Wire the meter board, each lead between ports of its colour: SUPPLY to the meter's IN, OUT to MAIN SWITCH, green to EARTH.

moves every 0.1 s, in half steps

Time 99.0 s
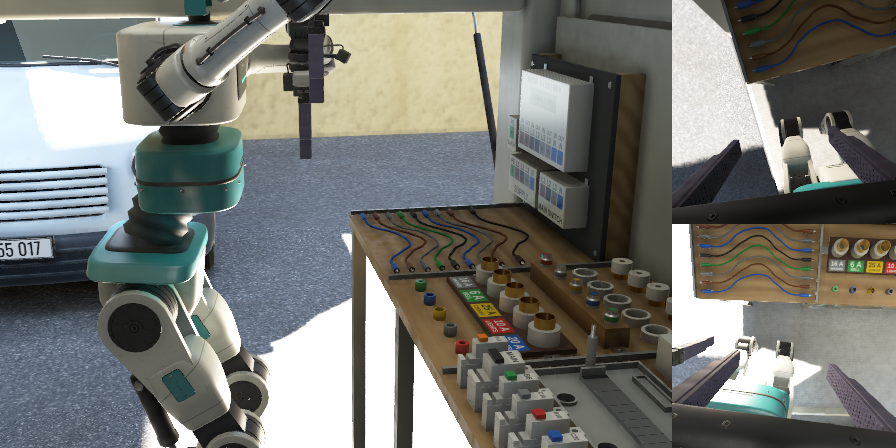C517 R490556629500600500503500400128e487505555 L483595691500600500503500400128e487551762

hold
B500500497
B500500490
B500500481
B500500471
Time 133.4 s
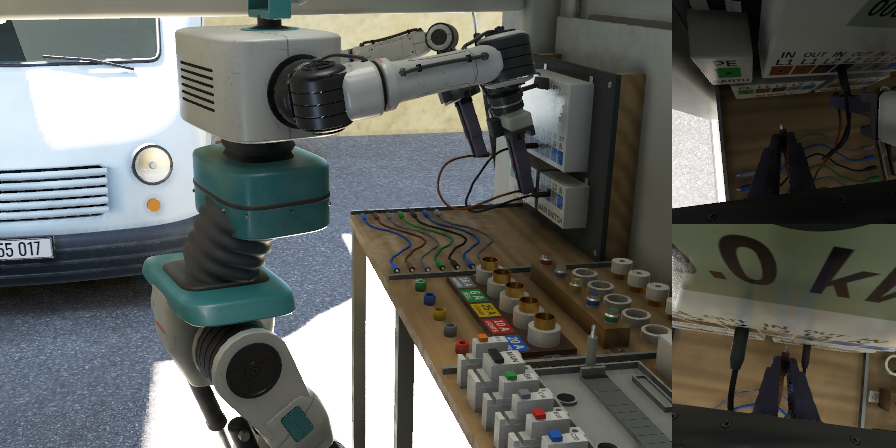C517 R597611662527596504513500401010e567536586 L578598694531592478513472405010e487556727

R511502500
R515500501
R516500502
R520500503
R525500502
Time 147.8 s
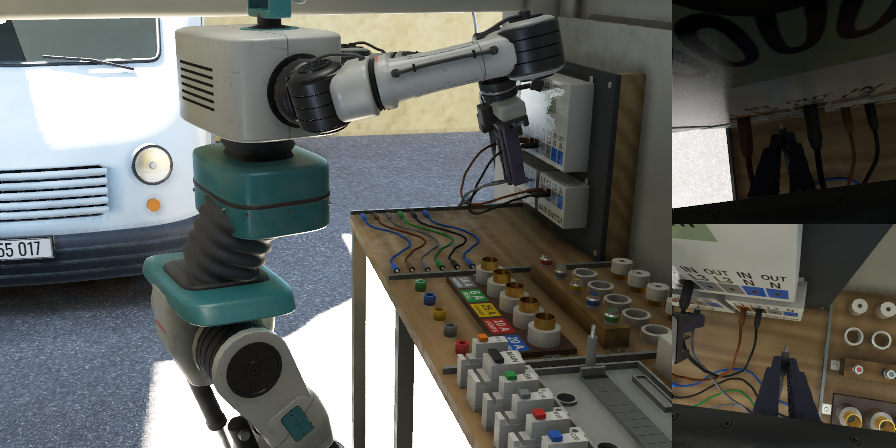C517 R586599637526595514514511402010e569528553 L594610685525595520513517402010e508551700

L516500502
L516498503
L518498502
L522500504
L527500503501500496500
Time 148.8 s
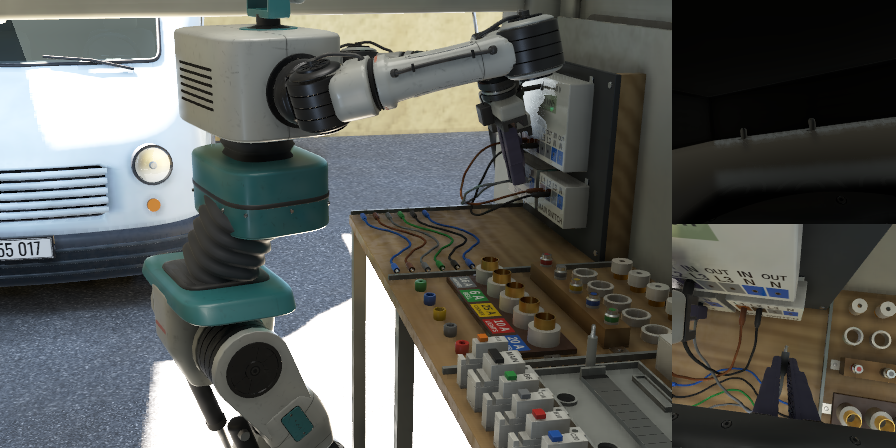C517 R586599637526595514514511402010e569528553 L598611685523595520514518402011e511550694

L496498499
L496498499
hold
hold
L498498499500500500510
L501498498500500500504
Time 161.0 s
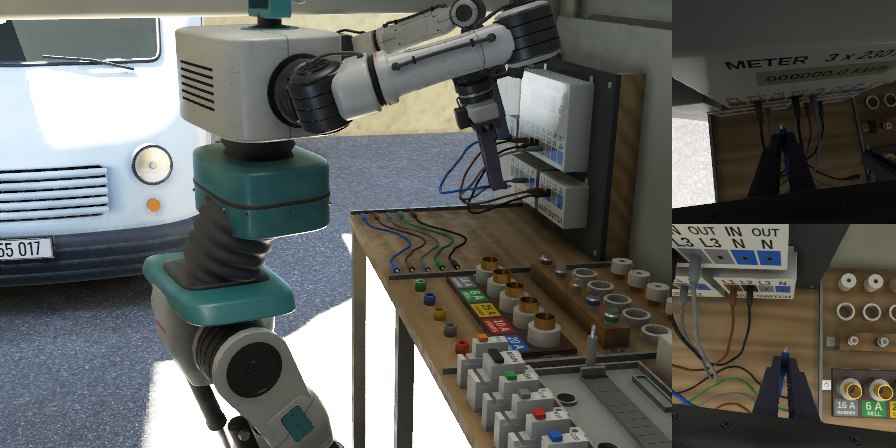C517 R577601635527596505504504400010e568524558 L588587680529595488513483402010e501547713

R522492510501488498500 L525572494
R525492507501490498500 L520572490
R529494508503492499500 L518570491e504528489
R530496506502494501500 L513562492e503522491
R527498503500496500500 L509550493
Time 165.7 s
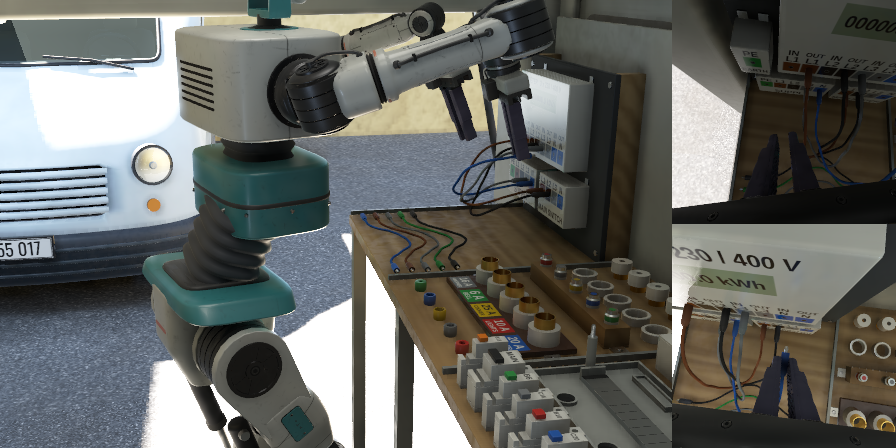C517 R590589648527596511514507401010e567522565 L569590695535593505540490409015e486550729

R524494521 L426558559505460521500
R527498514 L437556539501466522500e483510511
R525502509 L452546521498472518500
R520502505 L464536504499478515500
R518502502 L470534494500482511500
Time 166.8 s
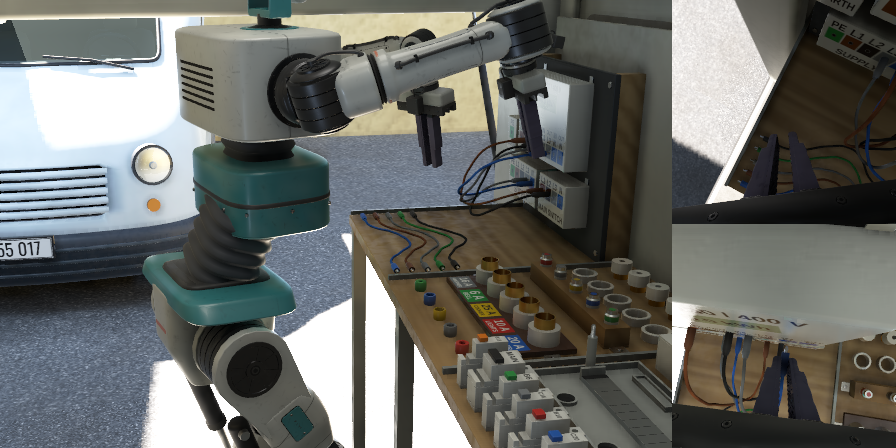C517 R598589651527596512514509401010e568523569 L553605701515598513568500427015e481555732

R506504500
R513504500
R516500502
R516500502
R518500502
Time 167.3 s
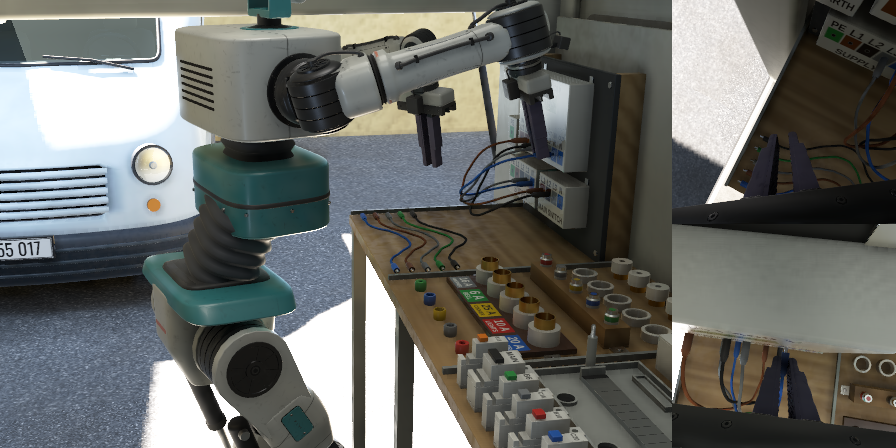C517 R600589651526596512514508401010e568524570 L553605701515598513568499427015e481555732

R524500504
R528500506
R532500505
R528500504
R520500503
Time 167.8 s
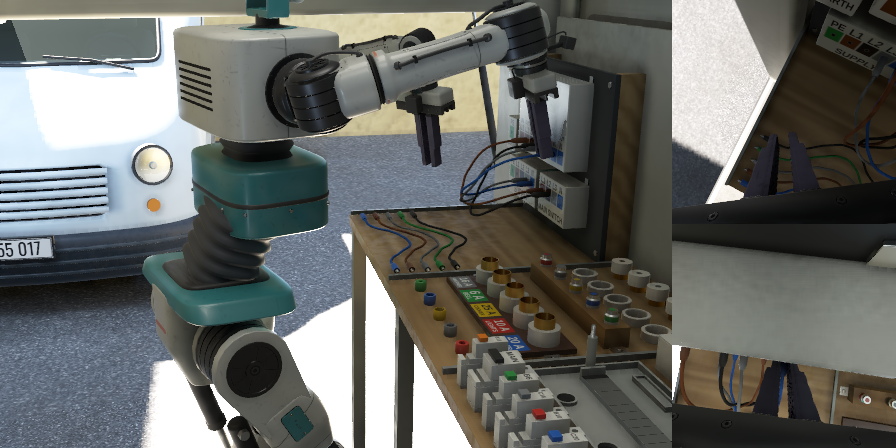C517 R602589652524596511514508401010e568525572 L552604701516598514568499427015e481555732

R508500501
R502500501
R496500501
hold
hold
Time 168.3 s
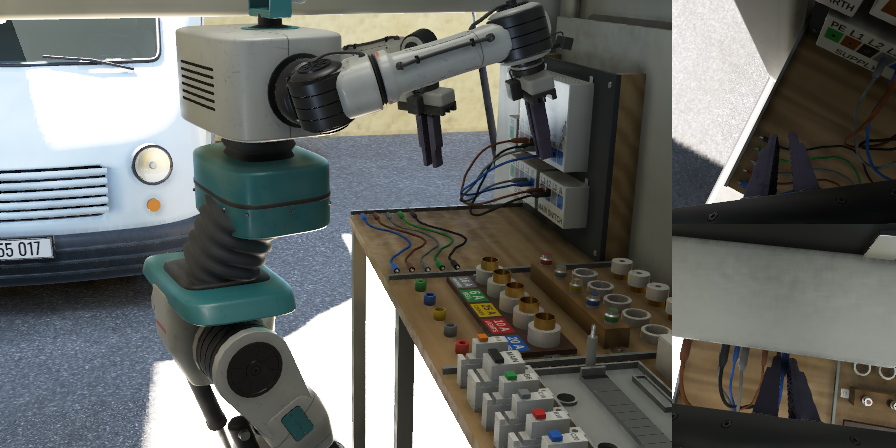C517 R602590652527596512514509401010e568525570 L553605701515598513568500427015e481555732

R496498501
hold
R496498501500500500510
R497498501500500500508
R500498500
hold
R500500500
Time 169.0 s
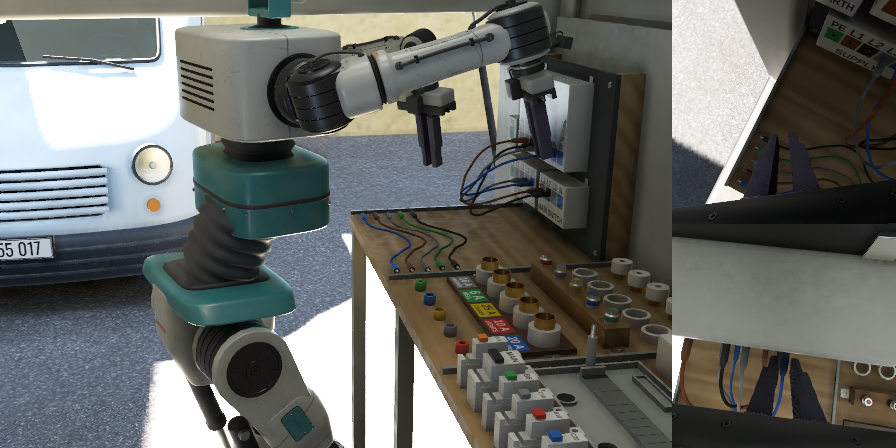C517 R602589652527596512514509401018e568525570 L553605701515598513568499427015e481555732

hold
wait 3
R494482498 L495504502503486499503
R487464495 L489510507503470499500
R473466486500506500500 L485516507501458498500
R457482476497514501500 L481522510501450498500
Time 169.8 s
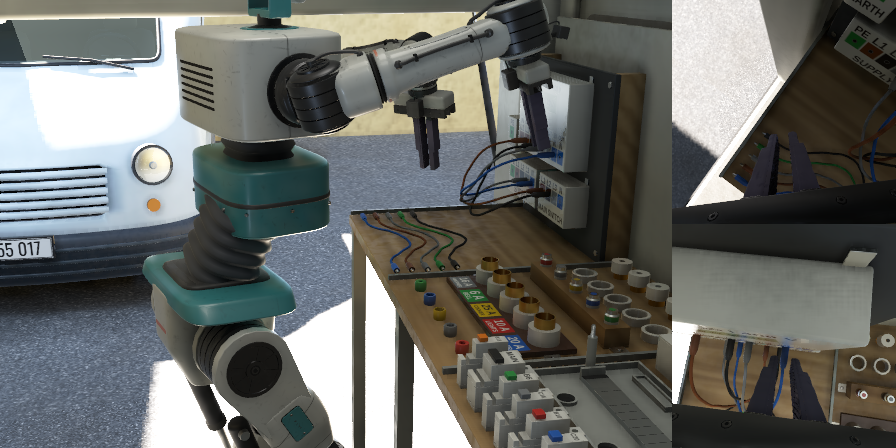C517 R599584650527596512512509401018e567522568 L551607702513598517581499442018e481557731

R441500462497536501500e493474485 L482528509501450498500e499506502
R430516452496558501500 L485528507501454498500e499494502
R425534448496566501500 L487526508501460496500e499494502
R425548448495568502500 L487526506501466498500
R431552450497570503500 L490524505503472499500
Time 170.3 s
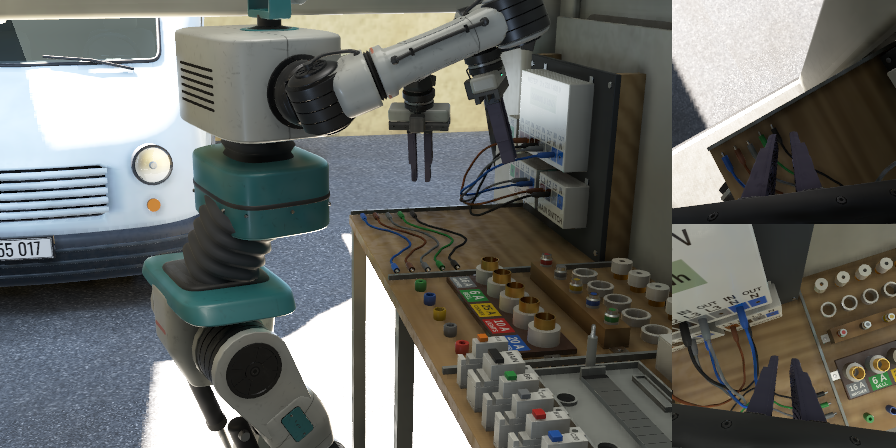C517 R580590638528596494462505407018e566517567 L547614704507597522598498480018e481557732

R435554456497570503500 L492522504502474501500
R438558459497570503500 L493524502502476501500
R437566461498570506500e505516517 L493524502502478501500
R442574465499570504500 L491526501504480501500
R447580471499568502500 L491526501504482501500
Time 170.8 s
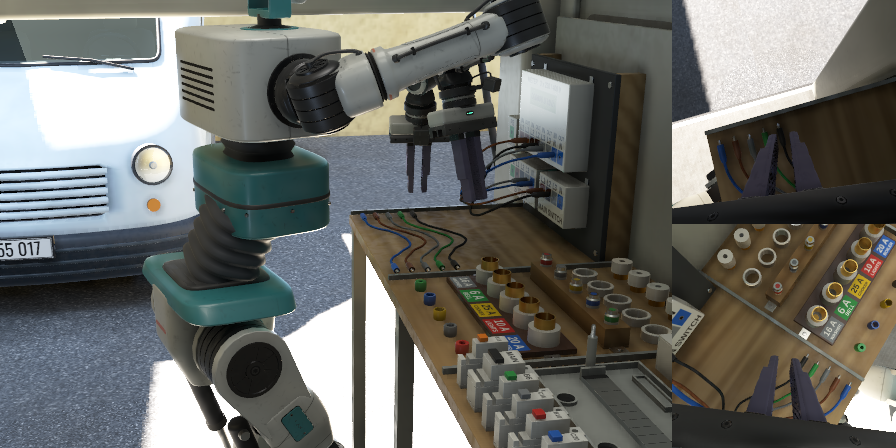C517 R563607626515596477413502451018e567522571 L544621705501597525600499502018e482561730

R456586476499560504500 L494530500503484503500
R464588481501548504500 L496532501501488503500
R479574488502528501500 L498528499502492501500
R489552494 L498522499
R496526499500502500500 L498512499
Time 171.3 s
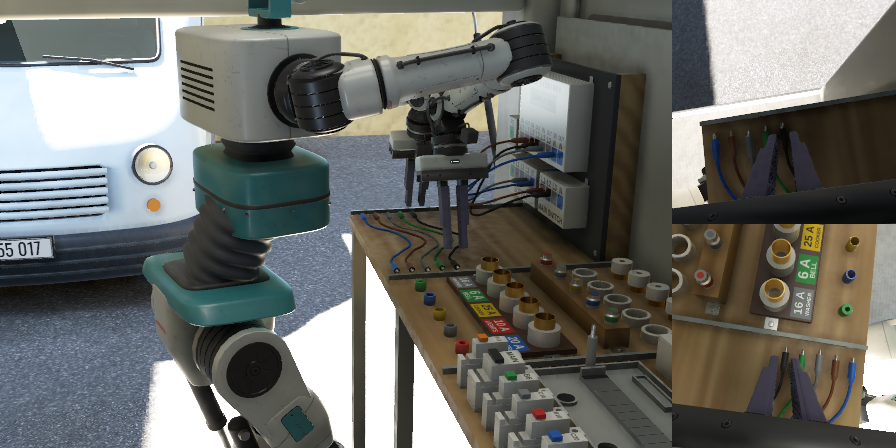C517 R555628621505596473401500485018e569533573 L543629705497596527599500512018e483565728

R499508502
hold
hold
R500508500500502500500 L502510501500498500500
R500518500500504500500 L502520501500496500500
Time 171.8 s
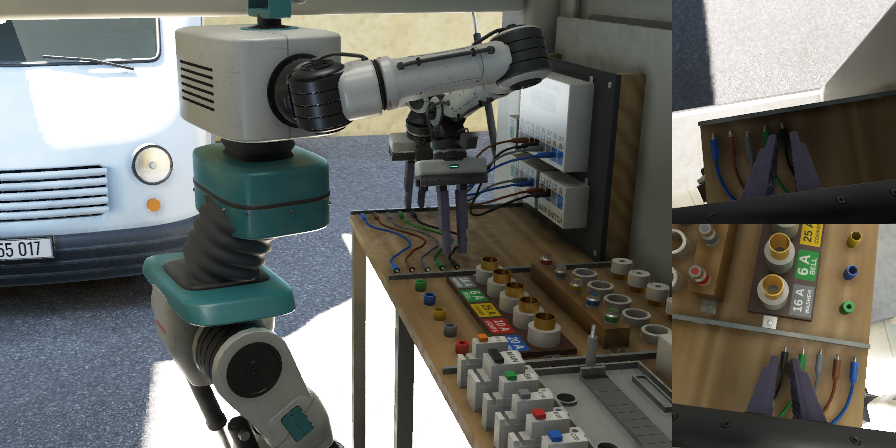C517 R554630622504596473401500486018e569534574 L543630705496596527599500513018e483566728

R501524498500504500500 L502526501
R501526498 L500524500
R500520500 L498520499
R499512502 L500512500
hold
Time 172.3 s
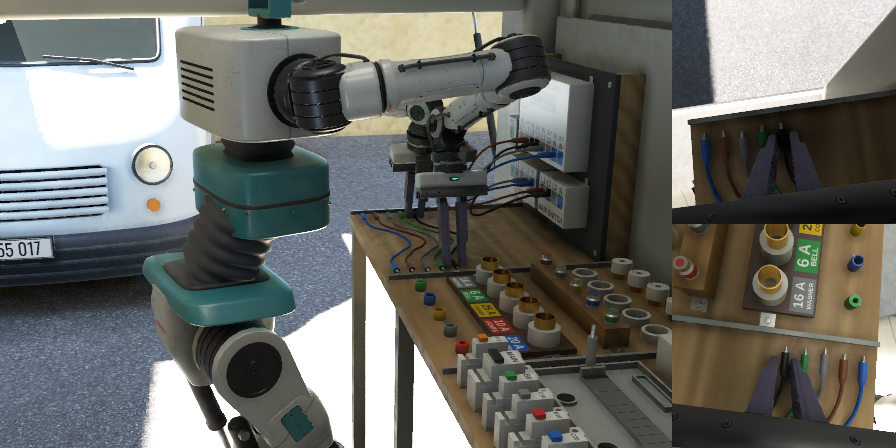C517 R554635622504596473401500488018e570537575 L543635705496596527599500514018e483568727

hold
R500502500500500500482 L500502500500498500482
hold
hold
hold
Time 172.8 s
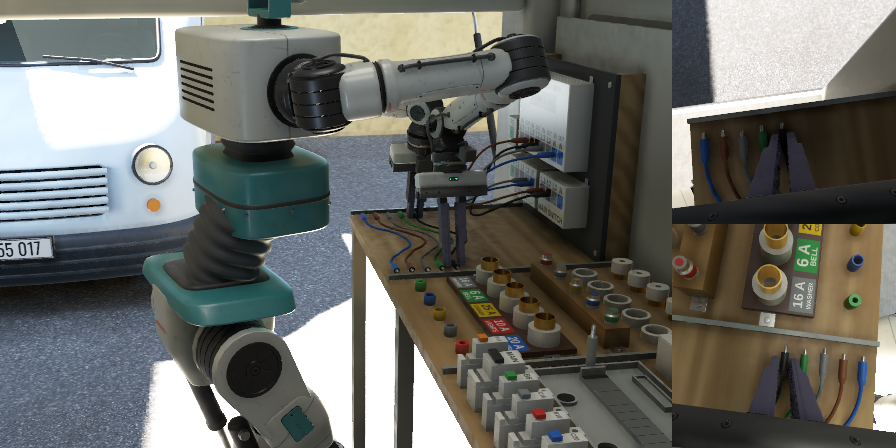C517 R554635622504596473401500488011e570537575 L543635705496596527599500515011e483568727

hold
hold
hold
hold
R502484507504500501500 L500484494496500501500
R501460515508498501500 L502462488492504499500e502478507
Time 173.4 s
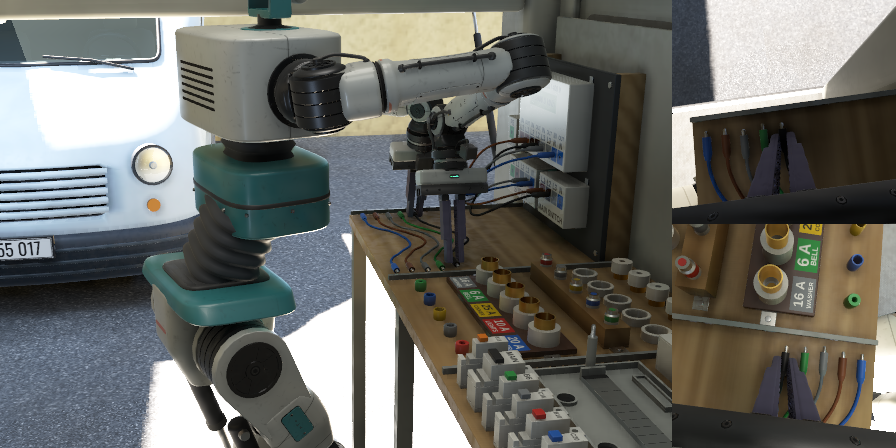C517 R554633623503597475401500488010e570537574 L544633704496597525599500515010e483568727

R503430520508484501500e495454483 L515440482489518496500
R508412526509468499500 L523432476485536495500
R512410532507454498500 L535436478483552494500
R518416532503444497500 L543444481483562494500
R522426533501438496500 L546458482487568493500
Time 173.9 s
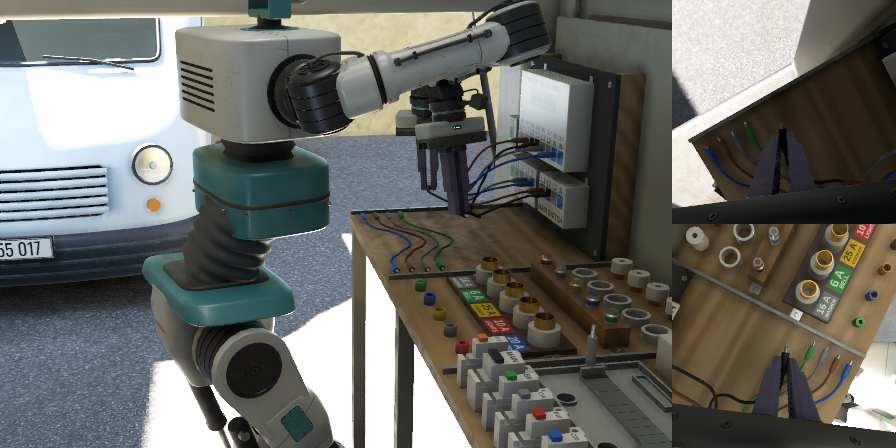C517 R557612630511598483411503455010e568524571 L551618699508599512597495477010e482560730

R522434533501438496500 L546468484493570491500
R522442533502436494500 L546474484493570489500
R525444537503434492500 L550478484494570487500e504486499
R530444542503434492500 L561480483496568486500
R536442549505434493500e494482494 L567482483497566484500
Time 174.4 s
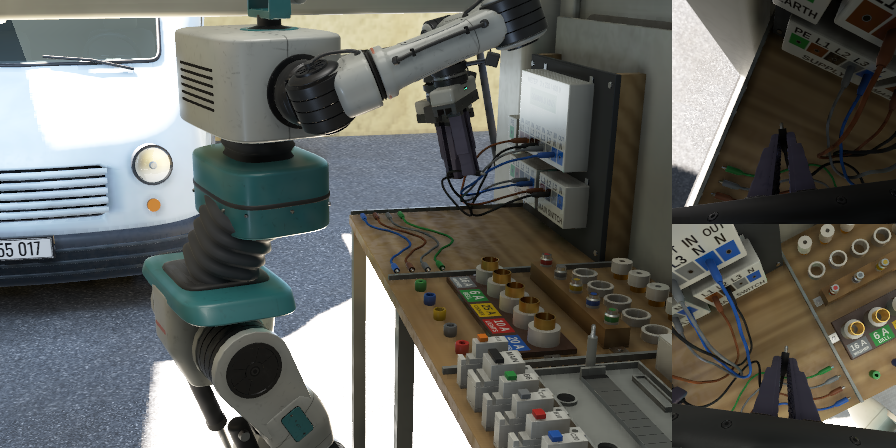C517 R565593641524597498460509409010e566518570 L567610694522598495556483419010e485557729

R540448550507432492500e496488486 L571486485496564482500
R544456549507434492500e502500482 L572490487497562480500
R554462547506444494500e505508487 L576500489497548484500
R559470542506456496500e505510491 L579506494498530487500
R556484526505472498500 L566510498
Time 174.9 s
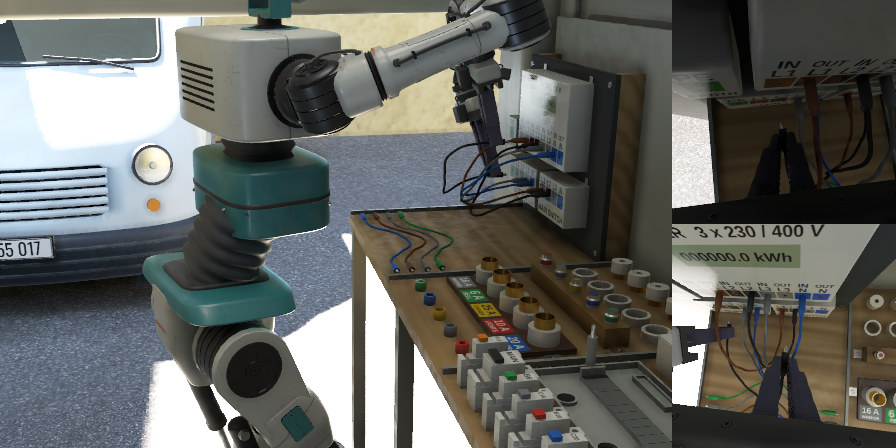C517 R579583654525595518510515402010e566518567 L588609691529593480514475404010e494557721

R547496510503486499500 L548510502501504496500
R527500501 L525506502
hold
L499500502
hold
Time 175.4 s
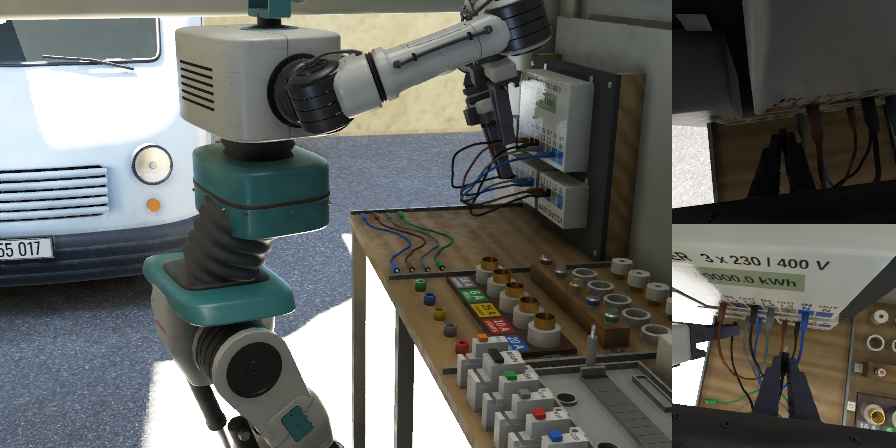C517 R584582654525595519514516402010e567520566 L592610692530593480513476404010e498557716

hold
L504502499500498500500
L510502501
L515502501
L516500502
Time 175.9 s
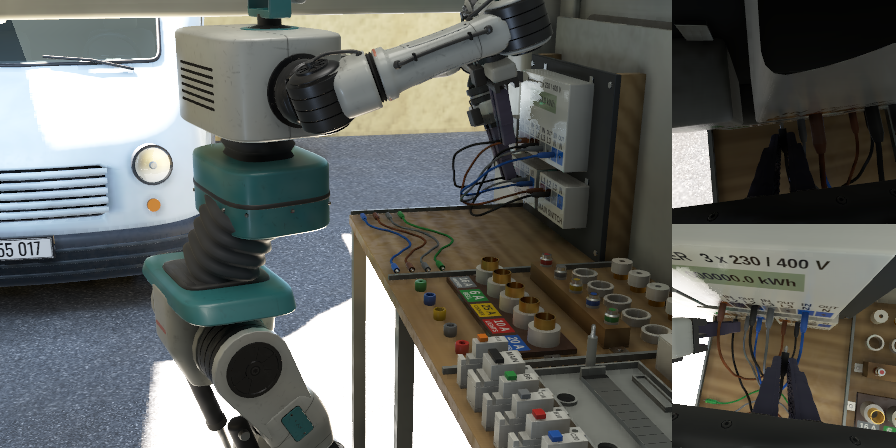C517 R584583654525595519514516402010e567520566 L595611692530593481514476404010e500556714

L516500502
L520498503
L528500506
L532500505
L534500506
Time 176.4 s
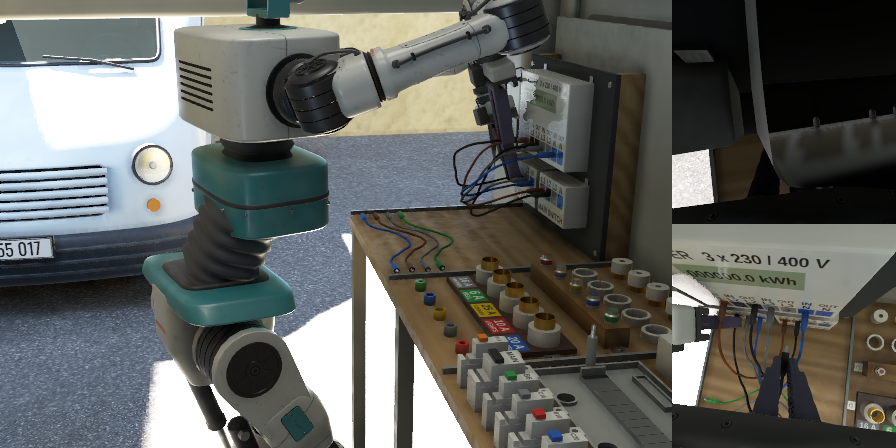C517 R583582654525595519514516402010e567520566 L597611692527594480514476404011e504554708

L530500504
L522500504
R506504502 L510500501
L502500501
L498500499
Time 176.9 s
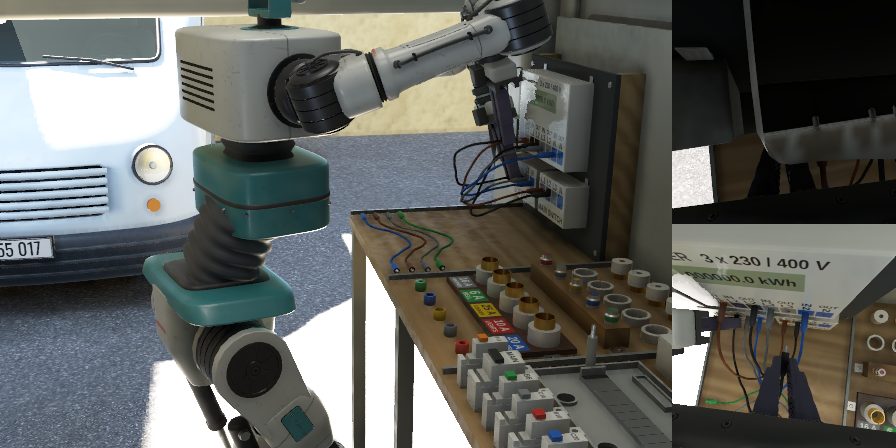C517 R584583654525595519514516402010e567520566 L597611692530593481514476404011e503555710

L496500499
hold
hold
L500500500499500502510
L500500500499500502508
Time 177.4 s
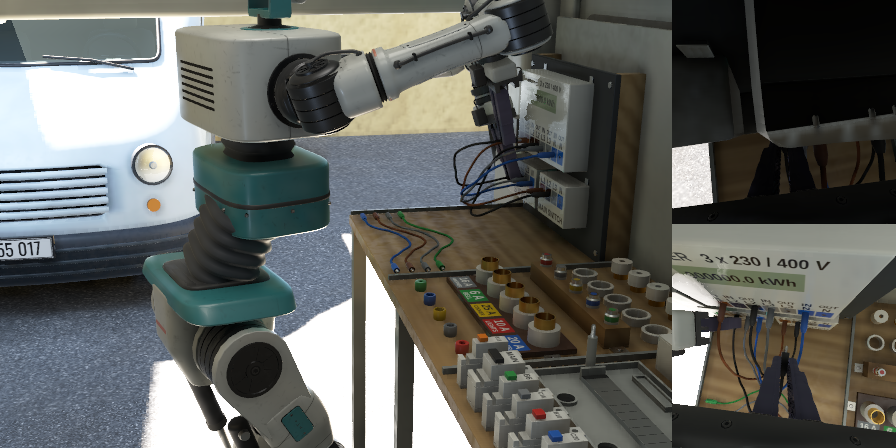C517 R584582654525595519514516402010e567520566 L597611692530593481514476404011e502556711

L500500500
hold
hold
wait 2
R500500506 L492476504
R501500515502500501500 L481456510499500502500
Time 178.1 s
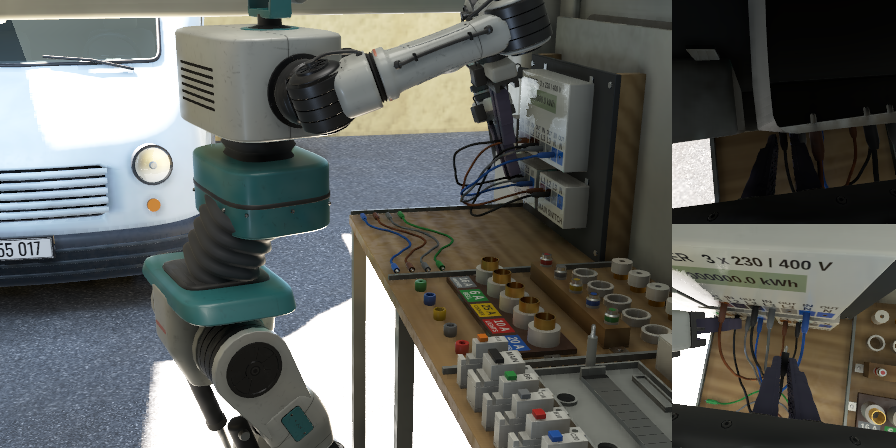C517 R584583655525595519514516402010e567520567 L596607693530593481514476404019e501555712

R502498537504500499500 L456464523501494504500
R505498557506500500500 L428488530502484505500e444502567
R508500575508500501500 L402516537502472505500e420518582
R509502582511500500500 L386534540502462507500e404526581
R516506574511500500500 L382542535502456507500e404524568
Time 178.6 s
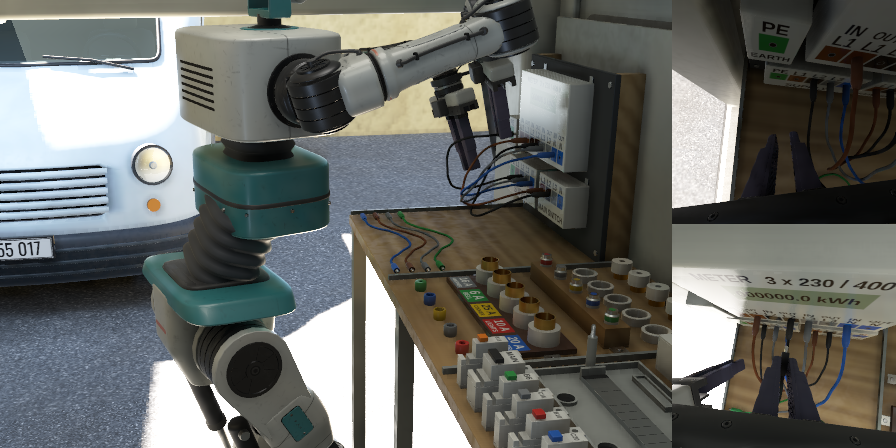C517 R585583671524594525514522403010e565522579 L575607701530595489534478408019e484557729

R523510561509500499500 L386544523502454507500e412522552
R527516539506500500500 L406540514502462507500e433516534
R525522519 L432532508502470505500e455508520
R525524507 L448526503501476504500
R520520503 L458522500501480504500
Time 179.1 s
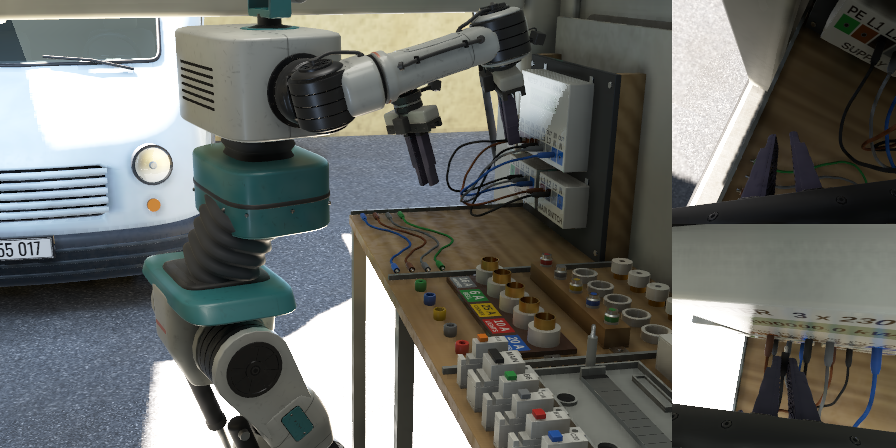C517 R592588681524593529514526404010e564527587 L551617705528596501565482426019e467561739

R512512502 L475512500501488504500
L492504499499496502500
R503500499
L500500500
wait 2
R502500501
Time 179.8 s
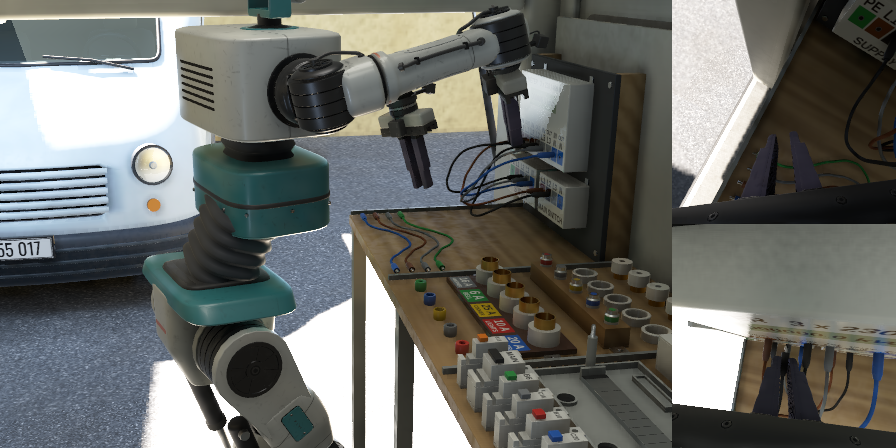C517 R594589681524593529514526404010e565528588 L549618705527596502568483428019e465561739

R506502500
R512502502
R516500502
R516500502
R520500503
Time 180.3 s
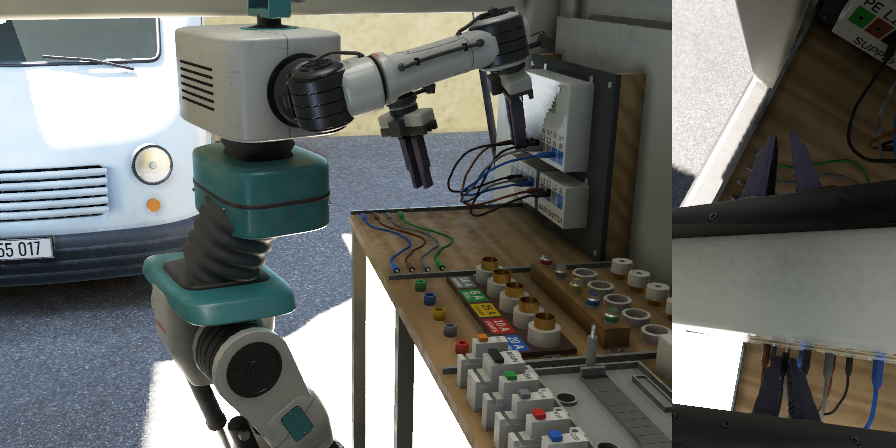C517 R596589681523593528514526404010e564529589 L548618705527596502567483428019e465561739

R527500503
R530500504
R534500506
R538500505
R520500503
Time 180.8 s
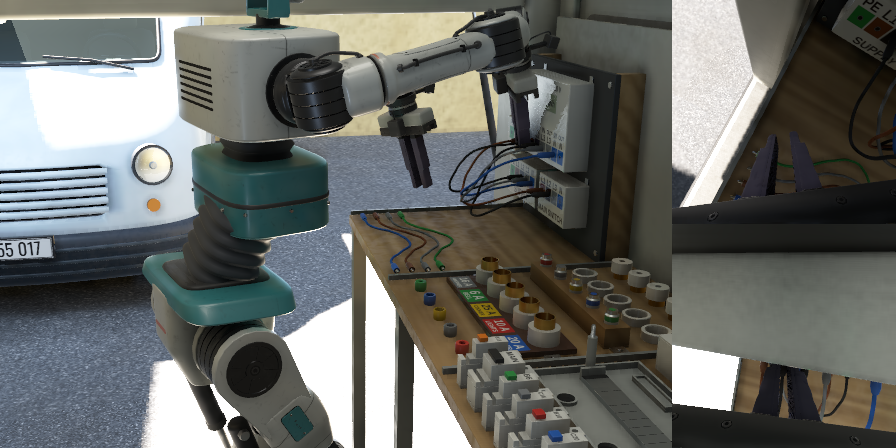C517 R598589681520594527514525404010e564530591 L548618704527596502567483428019e465561739

R510500501
R502500501
R498498499
R496498501
hold
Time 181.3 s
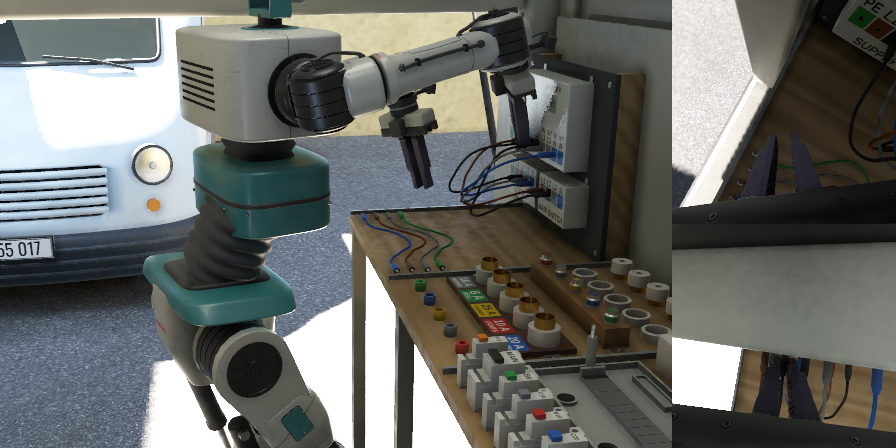C517 R598589681524593529513526404010e564529589 L549618705527596502567483428019e465561739

hold
R498498499500500500510
R500498500500500500508
hold
hold
hold
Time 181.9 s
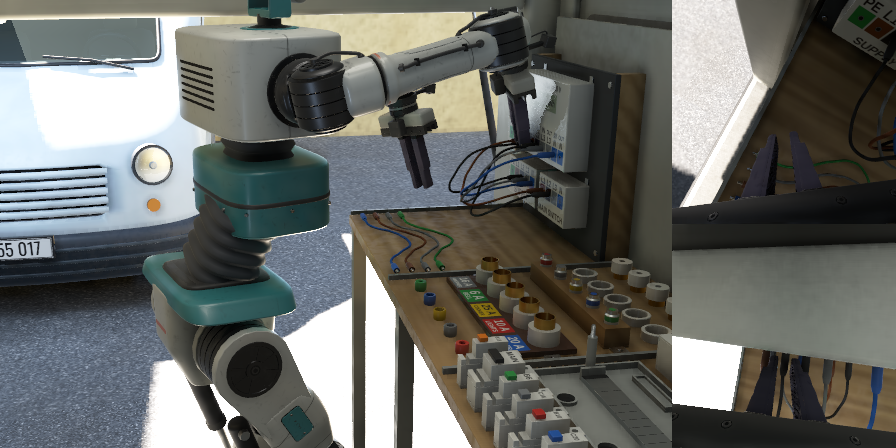C517 R598589681524593529513526404018e564529589 L549618705527596502567483428019e465561739

hold
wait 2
R497482497 L485502499504486501500
R491466490 L471504498506470502500
R473466474498504499500 L459504496507460505500
R455478454496510501500 L453506496508452507500
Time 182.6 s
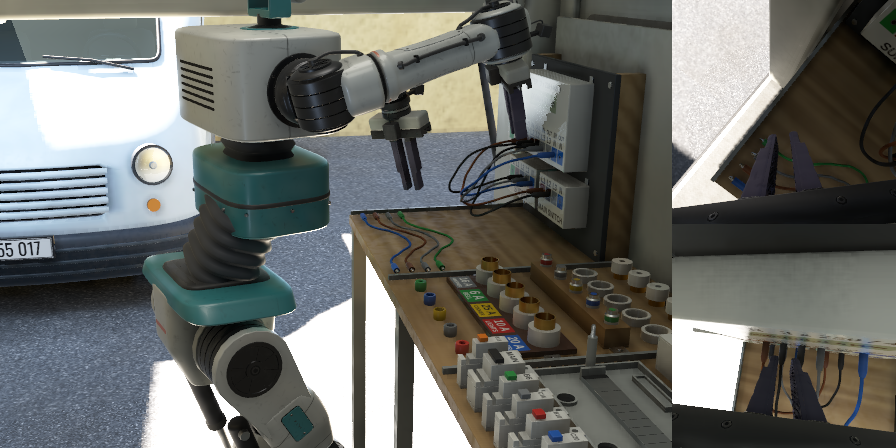C517 R593583677525593527511525404018e564526586 L542619704523597512583487446019e465562739

R436490435494526500500 L451508493507452509500
R421504417491544501500e496458458 L456508493507454509500
R414518408489554502500 L462508495506458508500
R414530408488558504500 L465508496504464508500e515502493
R415534411488560504500 L472508496504470506500e510498497
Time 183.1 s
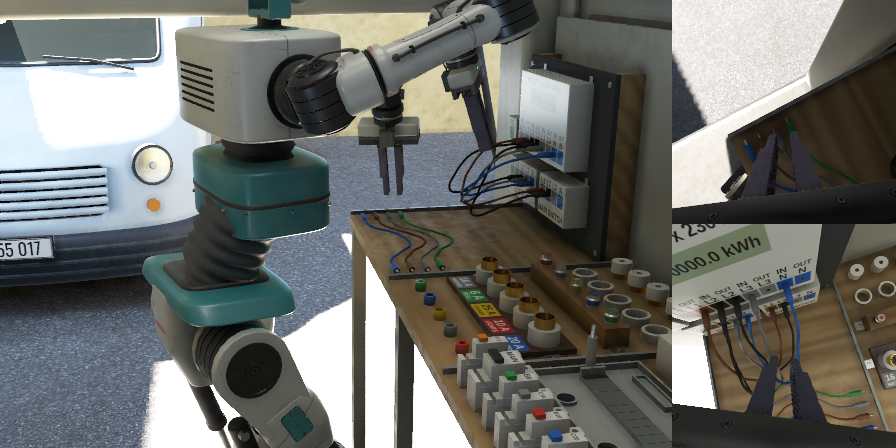C517 R572587654532595507468517407018e564516576 L531621703508597523598496482019e469564737

R414536412487562506500 L475508498502472505500e510494497
R415544417489564507500 L480510497501476504500e506488500
R418554420491564507500 L482512498499480502500e502492501
R421560423492564510500 L484512498499482502500
R422566428492564510500 L484512498501482503500
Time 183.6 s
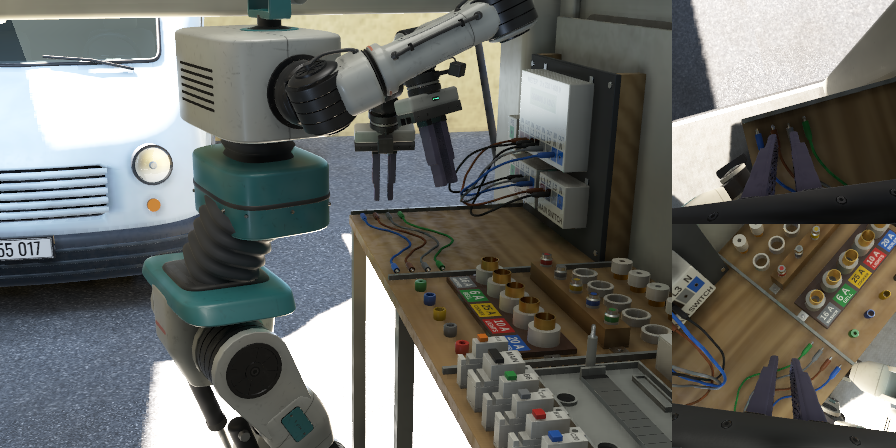C517 R551599634524596484424508436018e563516577 L526624702501597525600498502019e470562737

R429574437495564509500e510526508 L485512499502482501500
R436584448497562508500e513534507 L486514497502484501500
R443590457497552508500e514544507 L488514498501488503500
R455588465498540506500 L492516499503490503500
R472572477499522504500 L494514498
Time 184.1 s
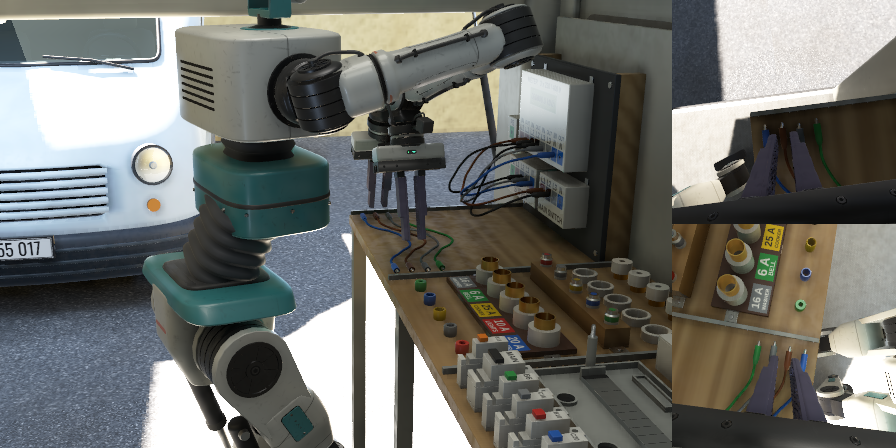C517 R534624619505596472401501485018e567526579 L522628701495596527599500516019e471565736

R486552491501508503500 L496510499502498501500
R494526498
R500508500 L500502500
hold
hold
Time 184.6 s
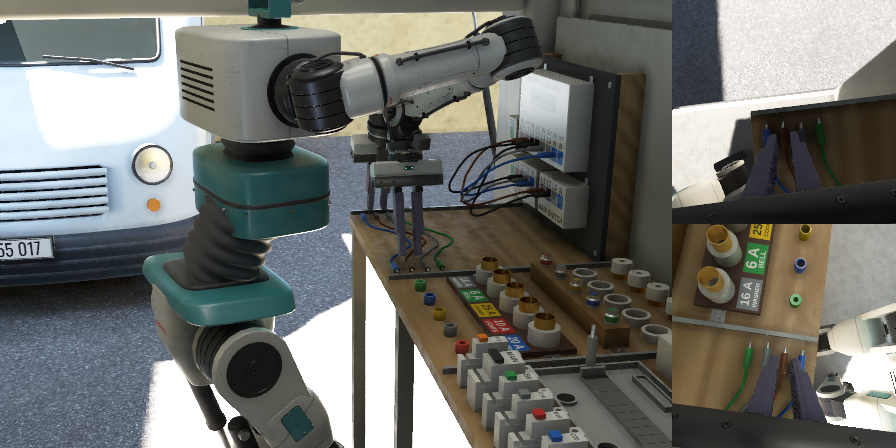C517 R533629618504596473401500486018e567531580 L522629701495596527599500517019e471566735

R500508500500502500500 L501510503498502499500
R502518501498504499500 L501520503
R502526501498504499500 L499524502500502500500
R500526500 L500524500
R500518500 L500520500
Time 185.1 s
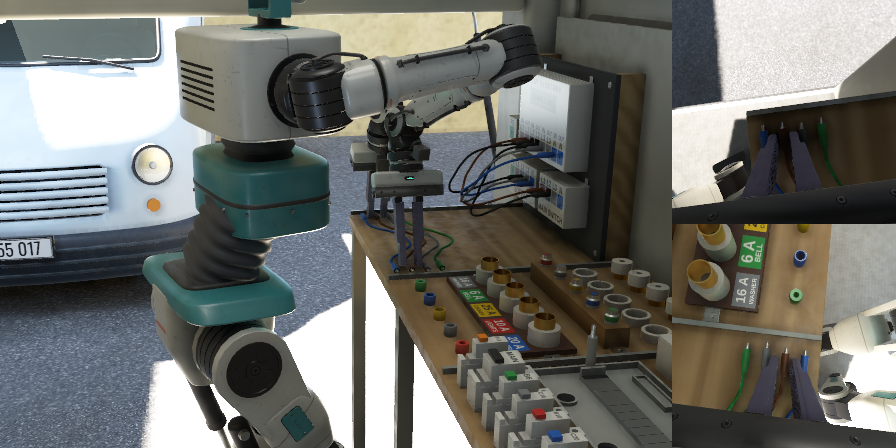C517 R533635618503596472401500489018e568534582 L522635702496596527599500515019e470568735

R499512502 L500512500
L500506500
R500502500
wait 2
R500502500502500501482 L500504500500500500482
hold
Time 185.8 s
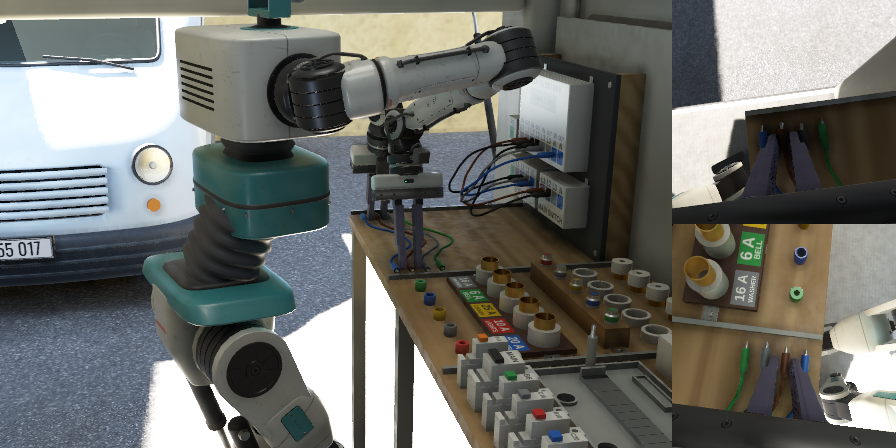C517 R533635618503596473401500489018e568535582 L522635702496596527599500515018e470568735

R500502500500500500500
hold
hold
hold
hold
hold
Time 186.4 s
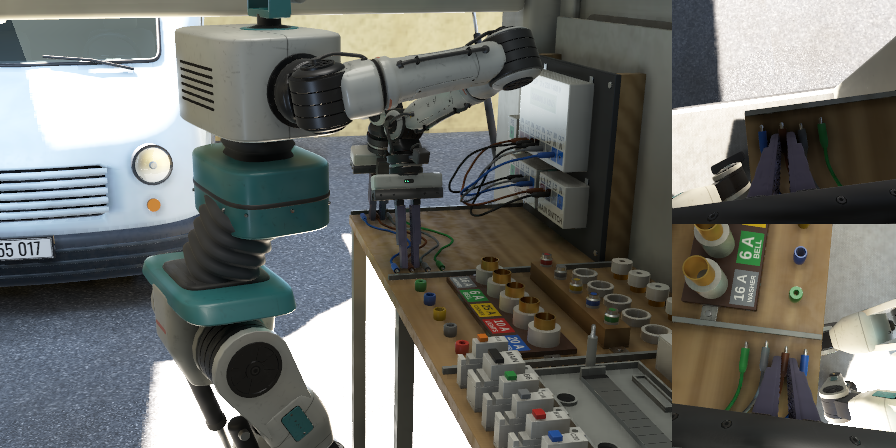C517 R533635618503596473401500489010e568535582 L522635702496596527599500515010e470568735

R500486506502500501500 L500486494496500501500
R502464513506498500500 L502466488492502499500
R507438522508488501500 L515446488488512498500
R516420533509478499500 L528436487486526497500
R526416541505462498500 L544434488484542498500
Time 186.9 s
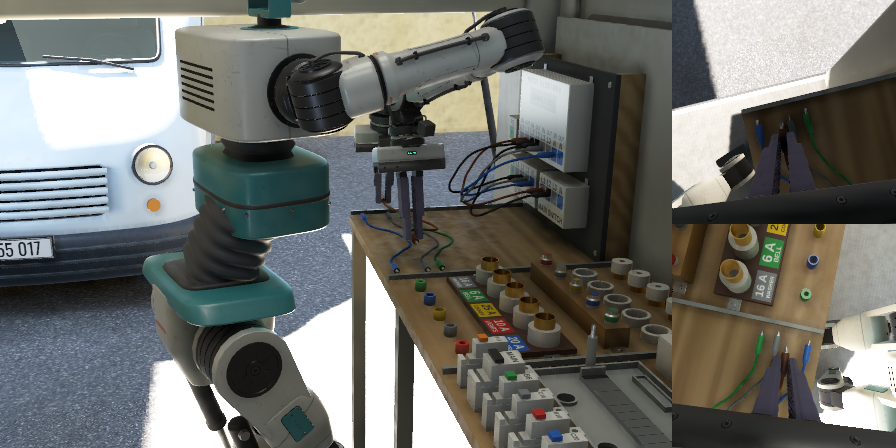C517 R535621624506598480403501476010e567528579 L526623699501598518600499501010e470564736

R535418546503448497500e485452501 L560438492481554500500
R541428546504444495500e485458501 L567450496485562501500e520468497
R543436545503442492500 L568462501490566499500
R542442543503442492500 L569472503495568496500
R542448544505442493500 L571478504498568495500
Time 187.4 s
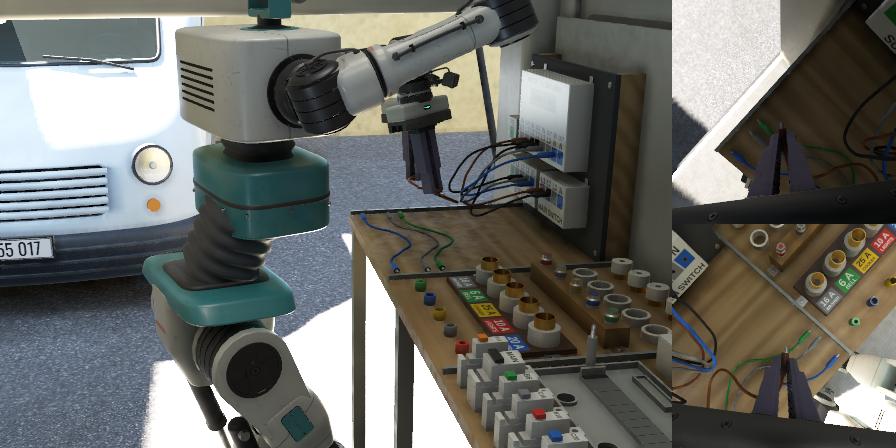C517 R546602637520597490430507429010e564518578 L545611699508600504582496443010e476557735

R546450550505440491500 L577482504503566492500
R551450554506436489500 L586484503505562491500
R558450557507436492500 L594488504508562488500
R564452559509438493500 L599494501512560485500
R567456562511442493500e506504477 L604498501514558486500e545486463
